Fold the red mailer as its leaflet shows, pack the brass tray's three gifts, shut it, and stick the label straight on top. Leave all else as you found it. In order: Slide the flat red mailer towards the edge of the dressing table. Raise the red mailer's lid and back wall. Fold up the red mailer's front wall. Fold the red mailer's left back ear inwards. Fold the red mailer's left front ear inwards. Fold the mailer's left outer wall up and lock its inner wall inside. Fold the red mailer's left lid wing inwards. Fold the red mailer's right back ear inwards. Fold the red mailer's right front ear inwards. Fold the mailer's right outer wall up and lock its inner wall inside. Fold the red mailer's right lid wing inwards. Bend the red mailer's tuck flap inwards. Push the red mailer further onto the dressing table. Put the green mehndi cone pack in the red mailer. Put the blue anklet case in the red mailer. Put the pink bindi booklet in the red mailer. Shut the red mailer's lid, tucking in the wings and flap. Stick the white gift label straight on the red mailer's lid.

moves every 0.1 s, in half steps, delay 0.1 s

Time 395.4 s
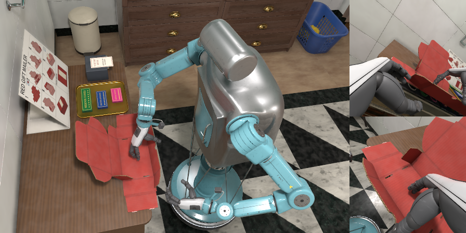C552 R493798436544590500424538448096t515488623i521606624m504606625e492767519 L524801395450520584585495552056t515489624i521417626m504418625e634765375

L499500499501500501500
L500500500
L500500500500500500500
L499502501
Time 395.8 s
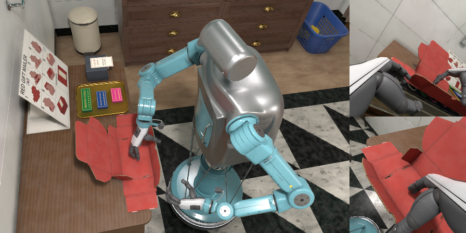C552 R493798436544590501424538448096t515488623i521606624m504606625e492767519 L524801395449519584585495552056t515489624i521417626m504418625e635765376

R504508502500502500500 L497504508
R508516503500504500500 L494508517501498501500e496508504
R508520503500504500500 L489508521e494512508
R504518502 L488510522501498501500e494516514
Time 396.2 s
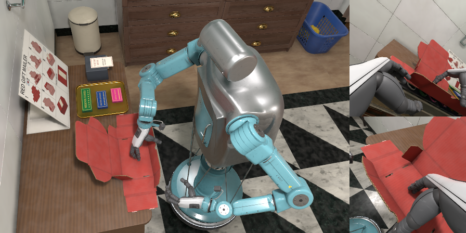C552 R494800437544590500423538449096t515488623i521606624m504606625e492768520 L523802398449518584585495553056t515489624i521417626m504418625e634766376

R501518501 L489510521501496501500e495516515
R501520501 L489510521e495514515
R504520502m499502501 L489510521499498501500e495514515
Rm499504501 L491510519500498503500e495514518
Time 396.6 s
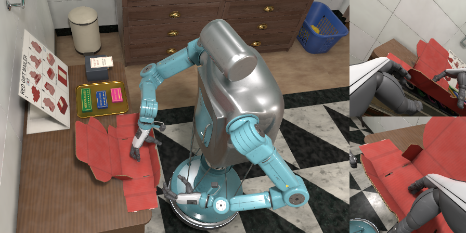C552 R494802436542591498421535449096t515488623i521606624m505603624e493769521 L521804402447517583584496554056t515489624i521417626m504418625e633770380

Rm498505501 L492506512e497510511
Rm498506501
Rm498507502
Rm498508502
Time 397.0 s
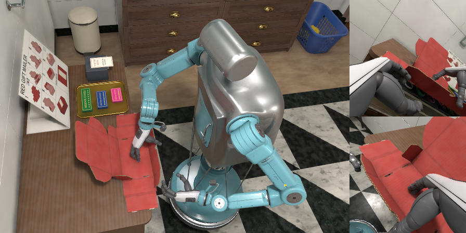C552 R494802436541591498421534449096t515488623i521606624m504603625e494769521 L520805404446517583583497555056t515489624i521417626m504418625e632772382

Rm499509501
hold
Rm499510499 L497500500
Rm499511499 L480494502500502500500
L457484504500506500500
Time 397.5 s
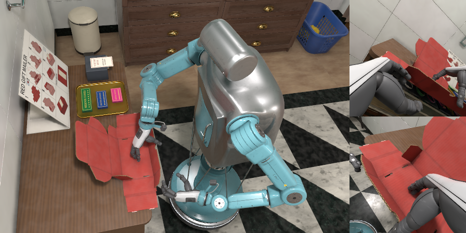C552 R494802436541591498421534449096t515488623i521606624m504603626e494769521 L520805404446517583583497555056t515489624i521417626m504418625e632772382

Rm499512499 L442480505500512500500
L439480505501518499500
Rm499513498 L444480516501520499500
L452482534500518500500i500499499
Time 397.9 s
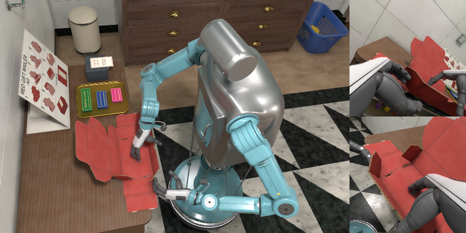C552 R494801436540591498421534449096t515488623i521606624m504603626e494769521 L509801406453516587588497548056t515489624i521418626m504418625e621774368

Rm499514498 L467488547500518500500
Rm499514498 L482494555500518500500
Rm499515498 L495502545500514500500
L507506531500510500500
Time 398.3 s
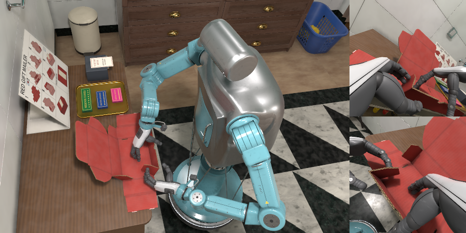C552 R494801436541591498421534449096t515488623i521606624m504604626e494769521 L503799415466516592593496535056t515489624i521418625m504417625e608775358

R504520504m499516497 L510510523500508500500
L512510522500508500500
Rm498516497 L505506514500506500500i500500501
L500502503
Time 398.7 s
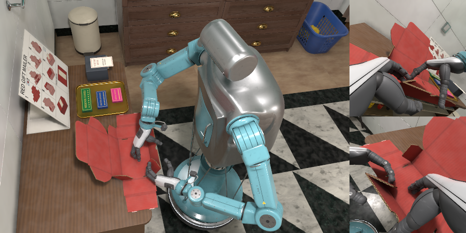C552 R494801437541591498421534449096t515488623i521606624m504605625e494769521 L505800421472516595596497529057t515489624i521417625m504417625e607776359

L493496471501492499500m500501500
Rm498516497 L485490437501482499500
L499496419500478500500e539484507
L520508416500480500500e557486526
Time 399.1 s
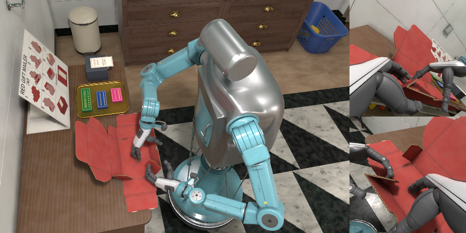C552 R494801437541591498421534449096t515488623i521606624m504605625e494769521 L504799416467516593594496534056t515489624i521417626m504418625e609775359

L534516433500480503500
Rm499517497 L537518458503478509500
L548520475504478507500
L557524485504484504500
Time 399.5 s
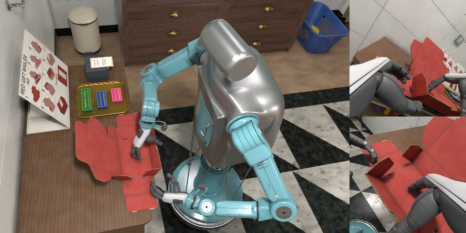C552 R494801437541591498421534449096t515488623i521606624m504606625e494769521 L510801401452514587588499548056t515489624i521417626m504418625e622774370

L551536493504494504500
L537548501506502503500
L518538502506504503500
hold
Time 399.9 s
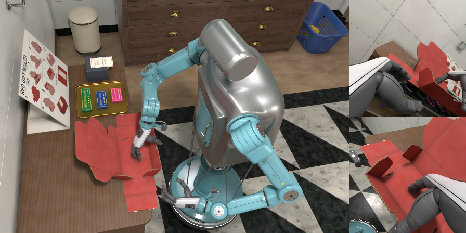C552 R495801437541591498421534449096t515488623i521606624m504606625e494769521 L520808400447510584584500554056t515489624i521417626m504418625e629776386

R501522501m498517496 L499504499
hold
hold
Rm498518496
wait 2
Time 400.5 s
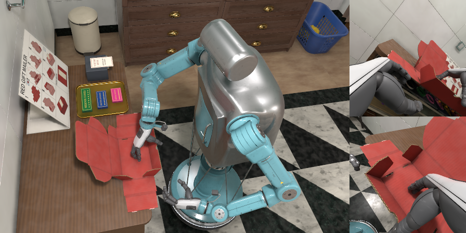C552 R495801437540591497421534449096t515488623i521606624m504606625e494769521 L521810400447508585585500553056t515489624i521417626m504418625e629777387

hold
R498520507506486492500m499518496 L490522501
R495520513506474492500 L482538501
R491520514505470490500 L469528499
R491520514503468492500 L458510496499500499500
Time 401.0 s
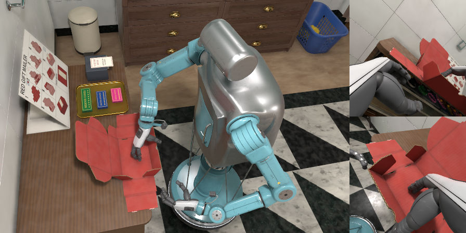C552 R494801438540591503427534440096t515488623i521606624m504607625e493768522 L519815400447508585585500553056t515489624i521417626m504418625e626779388

R491522514505468493500m499517497 L451502494e469516472
R490520512506468492500 L454498494
R490520512507468493500 L470484497501502499500
R490522512507468493500t498501500m498516497 L486466499500506500500
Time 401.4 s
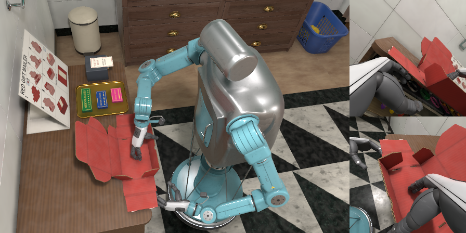C552 R492801440539591512443534425096t517487623i521606624m505608625e491766524 L510815399448509585585500552056t515489624i521418626m504418625e619783384

R492522512506468492500t497501500m498514497 L492456500497512500500i500500499
R491522511506470492500m498513497 L489458500497520497500
R494522508507480493500t497501500m498512498 L477466496496528498500
Rm498511498 L465474492493532498500i501499500
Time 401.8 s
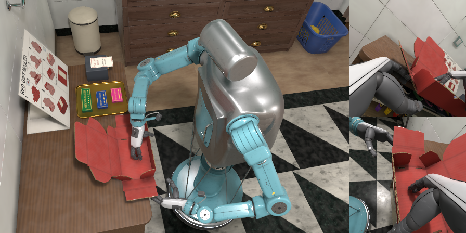C552 R490801442535592519459533415096t516487623i521606624m504610625e490764525 L508806400458511590591499542055t515489624i520419625m504418625e618780374

Rt497501500 L451482488493534498500
Rm499510498 L441488486492534497500i502498501
Rt497501500 L433492486493526495500e406490446
Rt497501500m499509499 L427496486495516494500e412494461
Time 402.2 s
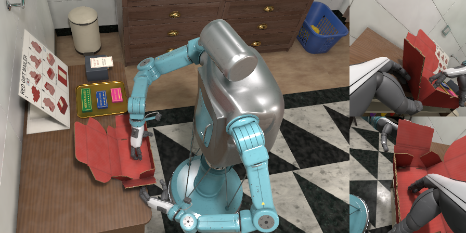C552 R489801442534592520460533415096t516488623i521606624m504609625e489763524 L499803397481516597598500519056t515489624i521419625m504418625e603777358

Rm498509499 L423498487496508493500i501498500e417498476
Rt497502500m498508499 L420498490497504491500
L420496493498504489500
Rt497502500m498507499 L421498497498506489500i501497500
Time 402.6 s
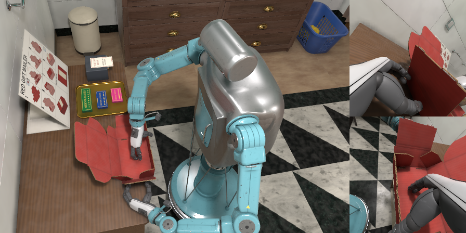C552 R489801442534592520460533415096t515489623i521606624m504609625e489763524 L483802395489519597599494513056t515489624i522419625m504418625e584777352

Rt498502500 L419500498499508490500
Rt498502500m499506500 L424502500500512489500i500498500
Rt498503500 L443500509502520487500i499501500
Rm499505500 L464500520505528487500t502498500
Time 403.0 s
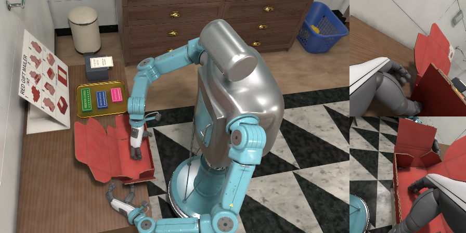C552 R489801442534592520460533414096t515491623i521606624m504609625e489763524 L468802395499519598599486504058t514490624i522416625m504418625e564776353

Rt499503501m498505500 L475500526506534489500
L479498528505532487500t502497500
Rm498504500 L493492522499522484500t503496500
L508488517494514484500
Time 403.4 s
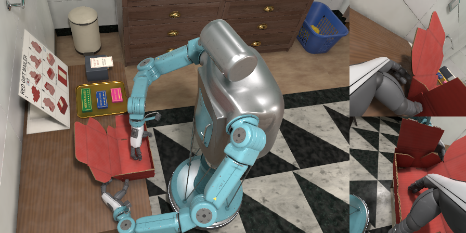C552 R489801442534592520460533414096t515491623i521606624m504609625e489763524 L464801400523515596595477481058t514490624i521417625m504418625e545773359

Rt499502500 L518488513491510484500
Rm498503500 L518488513489508483500
L518484513489502480500t502499501i500501500
Rm498502501 L517482512491498478500t502500501
